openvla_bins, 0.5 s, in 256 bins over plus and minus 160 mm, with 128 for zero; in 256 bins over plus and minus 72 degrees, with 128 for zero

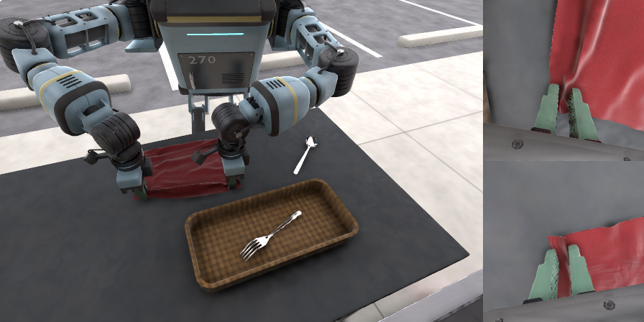R -268 86 658, -3 69 72, -22 -71 67, 14. L -29 60 690, -2 70 72, -21 -70 68, 14. Base. Camera 552, 2 -69 -72

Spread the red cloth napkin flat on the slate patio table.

127 128 128 127 128 127 0 128 128 128 127 127 127 0 128 128 128
